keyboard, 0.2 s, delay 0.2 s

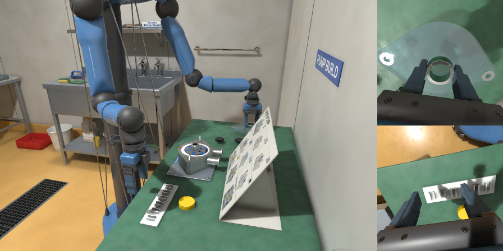R -173 481 686, 0 100 0, 27 0 96, 75. L 339 532 1292, 0 100 0, 100 0 -5, 48. Base. Camera 596, -1 38 92, 100 2 0

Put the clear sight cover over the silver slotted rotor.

L> a39 r16 s38 q10 x10
